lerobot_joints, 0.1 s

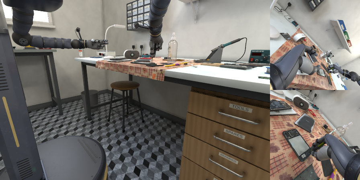R joints 65 44 -91 90 53 -28 30, 597 -137 816, 9 13 -99, 83 54 14, 1, tips 15 39 124, 25 57 126, 6 54 124, -10 43 56, -22 42 51. L joints -17 27 6 103 121 -36 -4, 470 230 905, 29 -96 0, -96 -29 0, 35, tips 15 -22 124, 24 -72 125, 6 -72 125, -10 -40 66, -22 -39 59. Torso joints 703. Base. Camera -69 -724 856, 63 72 -29, 75 -66 0
{"right_j1.pos": 64.9, "right_j2.pos": 43.9, "right_j3.pos": -91.2, "right_j4.pos": 89.9, "right_j5.pos": 52.8, "right_j6.pos": -28.5, "right_j7.pos": 29.9, "right_grip.pos": 1, "right_thumb_x.pos": 14.7, "right_thumb_y.pos": 39.0, "right_thumb_z.pos": 123.6, "right_index_x.pos": 25.4, "right_index_y.pos": 56.5, "right_index_z.pos": 125.6, "right_middle_x.pos": 5.9, "right_middle_y.pos": 54.2, "right_middle_z.pos": 123.7, "right_ring_x.pos": -10.5, "right_ring_y.pos": 42.6, "right_ring_z.pos": 56.1, "right_little_x.pos": -21.9, "right_little_y.pos": 41.6, "right_little_z.pos": 51.1, "left_j1.pos": -16.6, "left_j2.pos": 27.5, "left_j3.pos": 6.5, "left_j4.pos": 103.2, "left_j5.pos": 121.0, "left_j6.pos": -35.8, "left_j7.pos": -3.6, "left_grip.pos": 36, "left_thumb_x.pos": 15.4, "left_thumb_y.pos": -22.1, "left_thumb_z.pos": 124.1, "left_index_x.pos": 23.6, "left_index_y.pos": -72.0, "left_index_z.pos": 125.2, "left_middle_x.pos": 6.0, "left_middle_y.pos": -71.9, "left_middle_z.pos": 125.3, "left_ring_x.pos": -9.8, "left_ring_y.pos": -40.0, "left_ring_z.pos": 65.7, "left_little_x.pos": -21.6, "left_little_y.pos": -38.5, "left_little_z.pos": 59.3, "t1.pos": 702.8, "forward.pos": 0.0, "left.pos": 0.0, "turn_left.pos": 0.0}

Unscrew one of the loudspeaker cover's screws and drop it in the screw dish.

{"right_j1.pos": 70.7, "right_j2.pos": 42.7, "right_j3.pos": -99.3, "right_j4.pos": 84.4, "right_j5.pos": 79.8, "right_j6.pos": -22.2, "right_j7.pos": 1.3, "right_grip.pos": 0, "right_thumb_x.pos": 15.7, "right_thumb_y.pos": 51.0, "right_thumb_z.pos": 119.5, "right_index_x.pos": 21.4, "right_index_y.pos": 45.6, "right_index_z.pos": 121.7, "right_middle_x.pos": 5.9, "right_middle_y.pos": 52.2, "right_middle_z.pos": 123.7, "right_ring_x.pos": -10.7, "right_ring_y.pos": 42.8, "right_ring_z.pos": 55.8, "right_little_x.pos": -21.2, "right_little_y.pos": 40.8, "right_little_z.pos": 51.7, "left_j1.pos": -16.5, "left_j2.pos": 27.5, "left_j3.pos": 6.3, "left_j4.pos": 103.1, "left_j5.pos": 120.9, "left_j6.pos": -35.7, "left_j7.pos": -3.4, "left_grip.pos": 36, "left_thumb_x.pos": 15.6, "left_thumb_y.pos": -22.1, "left_thumb_z.pos": 124.4, "left_index_x.pos": 23.6, "left_index_y.pos": -71.5, "left_index_z.pos": 125.2, "left_middle_x.pos": 6.0, "left_middle_y.pos": -72.0, "left_middle_z.pos": 125.3, "left_ring_x.pos": -9.8, "left_ring_y.pos": -39.9, "left_ring_z.pos": 65.7, "left_little_x.pos": -21.4, "left_little_y.pos": -39.0, "left_little_z.pos": 58.7, "t1.pos": 702.4, "forward.pos": 0.1, "left.pos": 0.0, "turn_left.pos": 0.0}
